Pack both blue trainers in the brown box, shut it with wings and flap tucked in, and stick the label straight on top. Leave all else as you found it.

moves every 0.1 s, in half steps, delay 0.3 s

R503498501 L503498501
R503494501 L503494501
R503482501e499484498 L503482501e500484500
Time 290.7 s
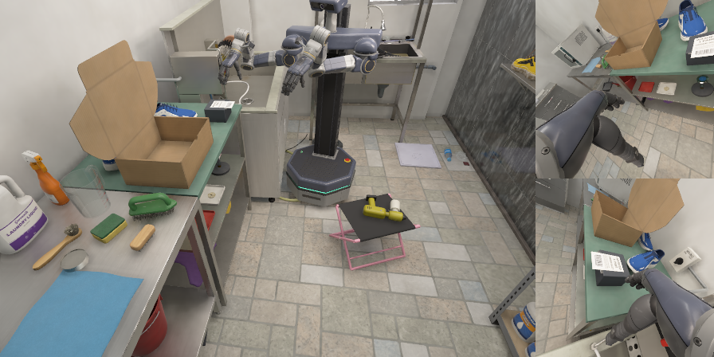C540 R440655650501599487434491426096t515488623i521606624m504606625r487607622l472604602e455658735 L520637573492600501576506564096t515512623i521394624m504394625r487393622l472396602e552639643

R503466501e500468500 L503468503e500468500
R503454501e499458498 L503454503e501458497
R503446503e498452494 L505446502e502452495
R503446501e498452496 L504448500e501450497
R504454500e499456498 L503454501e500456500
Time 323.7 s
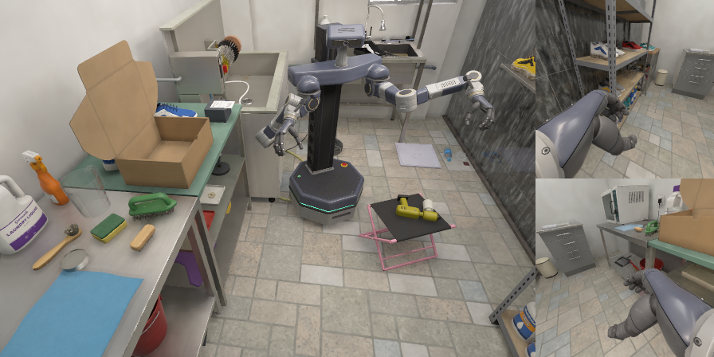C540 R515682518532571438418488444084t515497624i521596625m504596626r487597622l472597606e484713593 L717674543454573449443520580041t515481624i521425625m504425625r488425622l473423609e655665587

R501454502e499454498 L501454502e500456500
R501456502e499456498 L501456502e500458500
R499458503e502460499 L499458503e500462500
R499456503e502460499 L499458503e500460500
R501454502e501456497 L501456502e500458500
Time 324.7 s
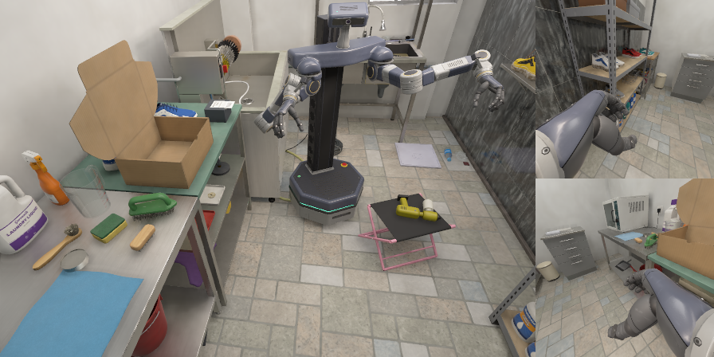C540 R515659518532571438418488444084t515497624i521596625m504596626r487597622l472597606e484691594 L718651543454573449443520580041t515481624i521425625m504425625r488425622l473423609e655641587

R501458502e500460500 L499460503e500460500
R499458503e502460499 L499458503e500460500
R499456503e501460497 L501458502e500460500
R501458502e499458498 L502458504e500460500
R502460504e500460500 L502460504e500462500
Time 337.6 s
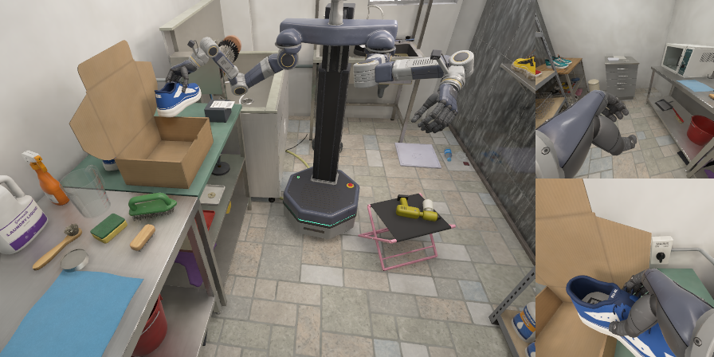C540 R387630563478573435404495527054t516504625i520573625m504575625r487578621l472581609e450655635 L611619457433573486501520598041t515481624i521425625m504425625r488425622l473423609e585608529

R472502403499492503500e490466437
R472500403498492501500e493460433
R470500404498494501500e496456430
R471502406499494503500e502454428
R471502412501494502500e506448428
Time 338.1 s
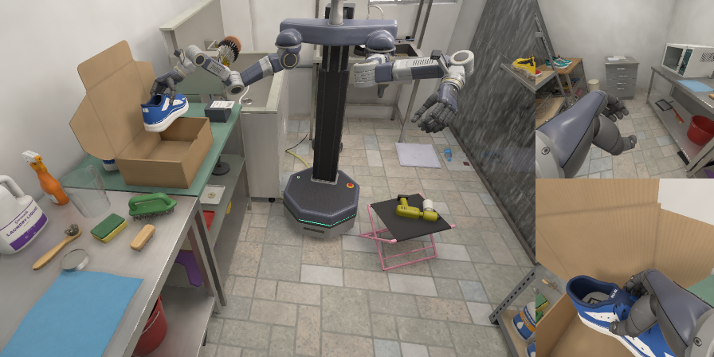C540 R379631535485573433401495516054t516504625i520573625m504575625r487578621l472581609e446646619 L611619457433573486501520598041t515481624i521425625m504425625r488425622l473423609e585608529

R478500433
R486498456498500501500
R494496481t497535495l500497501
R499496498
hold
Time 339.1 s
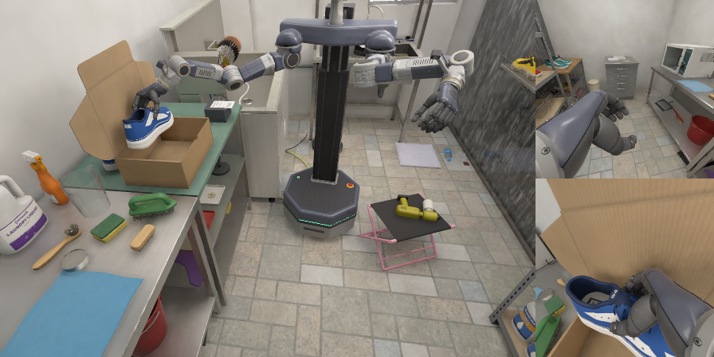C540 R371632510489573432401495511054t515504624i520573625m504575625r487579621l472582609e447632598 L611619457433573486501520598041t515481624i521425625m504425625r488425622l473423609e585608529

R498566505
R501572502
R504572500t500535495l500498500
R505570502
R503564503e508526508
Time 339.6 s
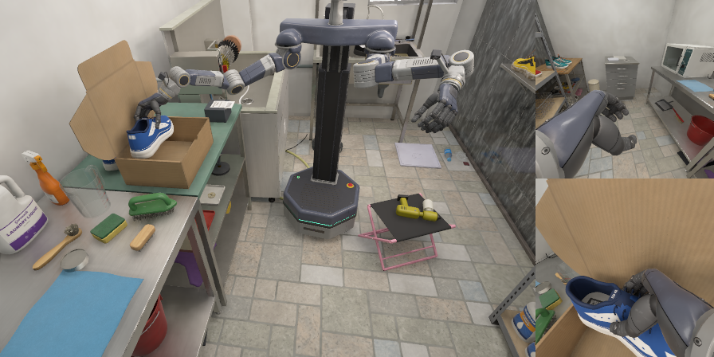C540 R369646510491573432400495507054t515504624i520573625m504575625r487579621l472582609e448638600 L611619457433573486501520598041t515481624i521425625m504425625r488425622l473423609e585608529

R503556503
R503546503
R503538503
R503526503t500526497i500488497m500493498r501495499
R503512503t500509500i500496499m500497499r500498500l500499500
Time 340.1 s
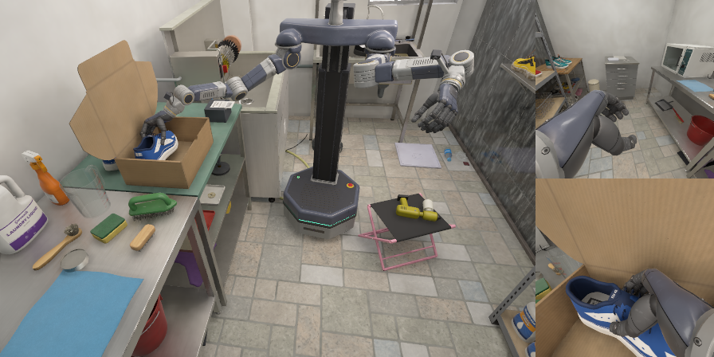C540 R370664510491573432400495507054t515504624i520573625m504575625r487579621l473582609e451647602 L611619457433573486501520598041t515481624i521425625m504425625r488425622l473423609e585608529

R503502503t500499500i500501500m500501500r500501500l500501500
Rt499498500i500502500m500502500r500503500l500502500
Rt499497500i500503500m500503500r500504500l500504500
Rt499497500i500504500m500504500r500504500
Rt499493500i500518500m500515500r500510500l500507500
R503498501t500496500i500515500m500513500
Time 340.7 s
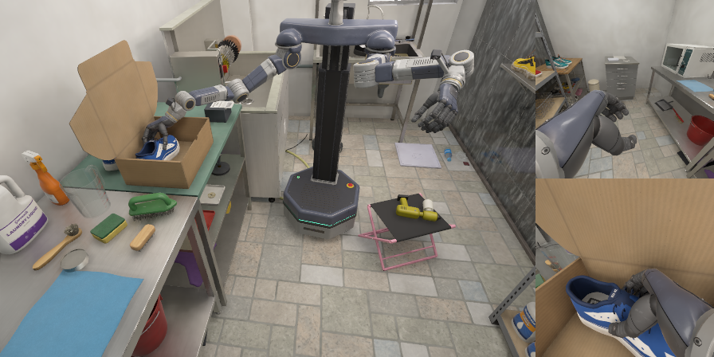C540 R369669511491573432400495507059t516502624i521575625m504576626r487580621l473583609e452650602 L611619457433573486501520598041t515481624i521425625m504425625r488425622l473423609e585608529

Rt500501500
Rt500506500l500502499
Rt500506500
hold
hold
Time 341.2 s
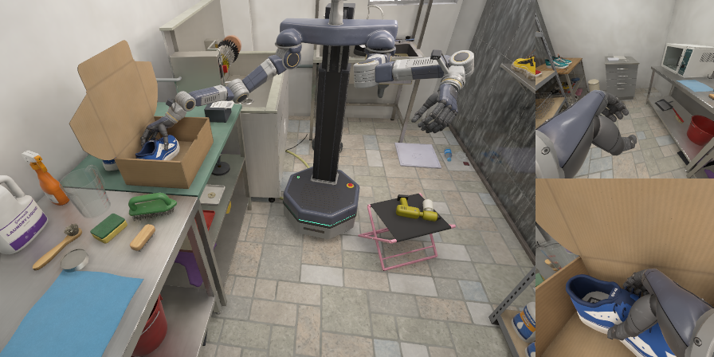C540 R370670510491573432400495507079t515497624i521591626m504591626r487591621l473590609e452650602 L611620457433573486501520598041t515481624i521425625m504425625r488425622l473423609e585608529

hold
R503478507
R503456512t500501500
R504434515
R506420519t500501500l499503499
R517412523i500499500m500499500
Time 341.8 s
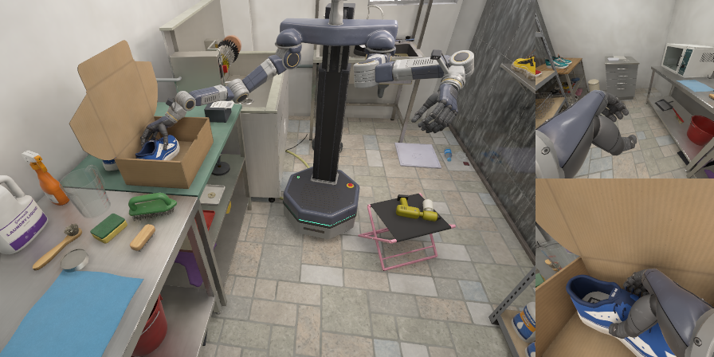C540 R370668511491573432400495507074t515502624i521592625m504591626r487591621l473589609e452650602 L611620457433573486501520598041t515481624i521425625m504425625r488425622l473423609e585608529

R529410527e484478520
R544414531
R559418536500498500500
R570424537
R573428538500498500500
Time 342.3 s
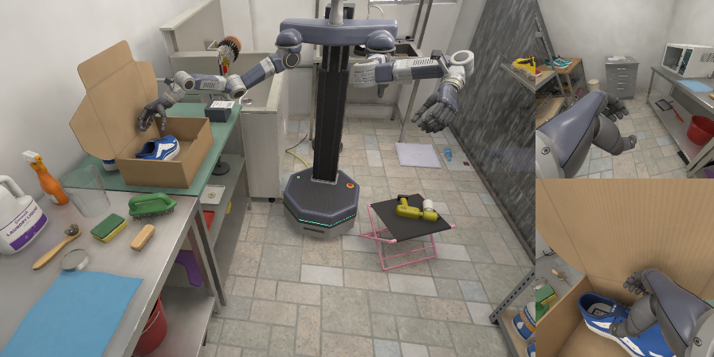C540 R373647516491573432400495507073t515503624i521591625m504591626r487591621l473591609e448645606 L611620457433573486501520598041t515481624i521425625m504425625r488425622l473423609e585608529

R574430540
R574430540500496500500e491484519
R573430543501496502500e489478520
R572432545503494501500e489474515
R569430549503494501500e489470511
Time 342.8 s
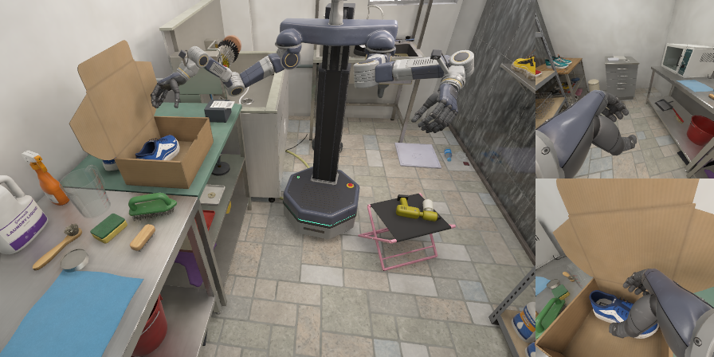C540 R390627526491573432400494507073t515503624i521591625m504590626r487591621l473591609e447645613 L611619457433573486501520598041t515481624i521425625m504425625r488425622l473423609e585608529

R565428550503492501500e489464509
R556424554501490502500e488456512
R540422559502488504500e487452521
R515422561504486505500
R493428560504484505500
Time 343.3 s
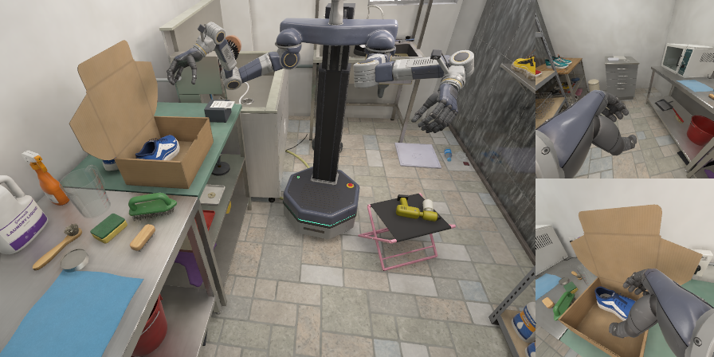C540 R409608539493573432400492502073t515503624i521591625m504590626r487591621l473591609e444638617 L611619457433573486501520598041t515481624i521425625m504425625r488425622l473423609e585608529

R477448547502486504500
R471468530502490504500
R484484513
hold
R503498501
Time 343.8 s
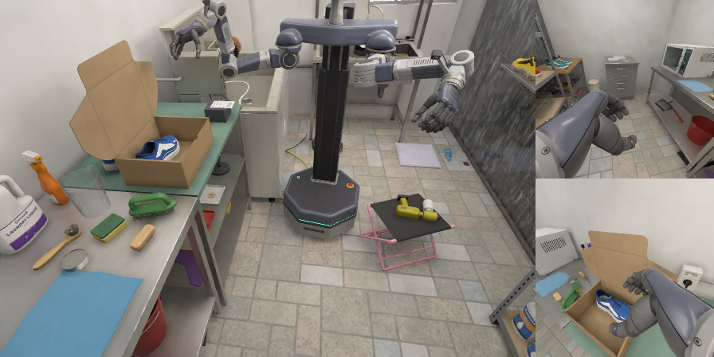C540 R411590554498575433401488490073t515503624i521591625m504590626r487591621l473591609e441626624 L611619457433573486501520598041t515481624i521425625m504425625r488425622l473423609e585608529

hold
hold
B504499496
B510498490
B518497482
B525496476
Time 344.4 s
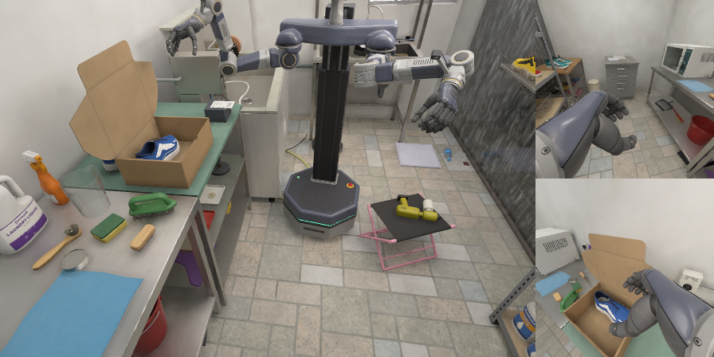C540 R408588555499575434402487488073t515503624i521591625m504590626r487591621l473591609e441625624 L611619457433573486501520598041t515481624i521425625m504425625r488425622l473423609e585608529

B532494469
B538493463
B543492458
B547491454
R502498504 B551490450
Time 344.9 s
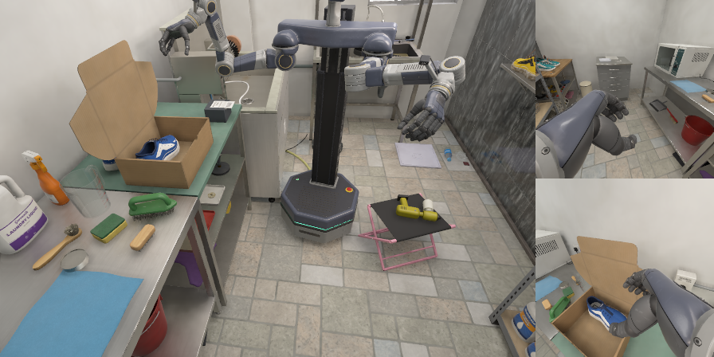C540 R398588558494575434401487495073t515503624i521591625m504590626r487591621l473591609e436625624 L593620444432573491508520598041t515481624i521425625m504425625r488425622l473423609e573608518

B553489447
B555488446
B556488445
B555488445
B553489447
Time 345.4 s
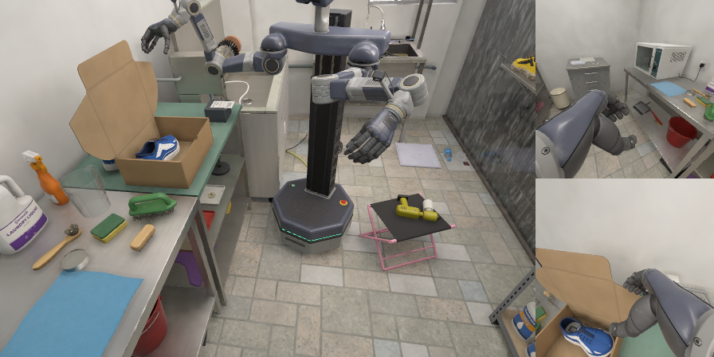C540 R374588567482575436402487513073t515503624i521591625m504590626r487591621l473591609e423625626 L545620421432573503525520595041t515481624i521425625m504425625r488425622l473423609e539608497

B551490450
B549491453
B544491457
B539492461
B533494467
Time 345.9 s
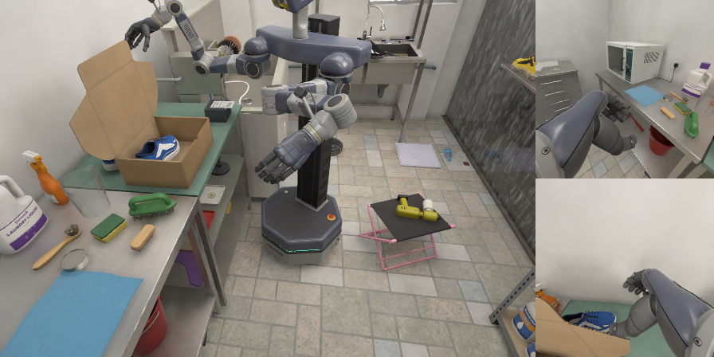C540 R349588583469575441406487533073t515503624i521591625m504590626r487591621l473591609e409625631 L486620405434573517544520588041t515481624i521425625m504425625r488425622l473423609e496608481

B527495474
B520496481
B513498487
hold
hold
